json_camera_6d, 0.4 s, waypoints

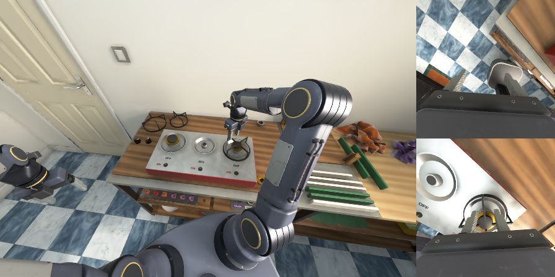R 135 -18 741, 0 65 76, 80 -46 40, 38. L -518 204 513, 0 66 75, 88 -37 31, 88. Base. Head -18 49. Camera 1545, 0 -66 -75
{"right": {"position": [0.135, -0.018, 0.741], "rotation": [-0.606, -0.602, 0.520, 0.795, -0.458, 0.397], "gripper": 0.038}, "left": {"position": [-0.518, 0.204, 0.513], "rotation": [-0.483, -0.658, 0.578, 0.876, -0.366, 0.314], "gripper": 0.088}, "base": [0.000, 0.000, 0.000], "head": [-0.322, 0.852]}

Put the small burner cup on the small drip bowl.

{"right": {"position": [0.176, -0.055, 0.760], "rotation": [-0.495, -0.697, 0.519, 0.868, -0.372, 0.329], "gripper": 0.038}, "left": {"position": [-0.518, 0.204, 0.513], "rotation": [-0.483, -0.658, 0.577, 0.876, -0.366, 0.315], "gripper": 0.088}, "base": [0.000, 0.000, 0.000], "head": [-0.320, 0.851]}
